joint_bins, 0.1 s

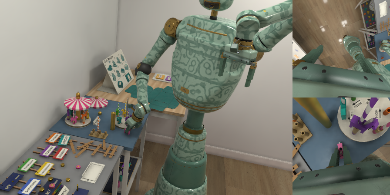R joints 18 28 -68 80 41 -99 -11, 293 -258 26, 9 -43 -90, -98 -21 0, 13. L joints 5 140 2 123 161 -83 47, 300 350 593, 0 0 -100, 0 -100 0, 110. Torso joints 557. Base. Camera 1250 880 948, -62 -66 -42, -76 65 11

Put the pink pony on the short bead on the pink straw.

128 129 129 130 129 126 129 21 128 128 128 128 128 128 128 255 128 128 128 128
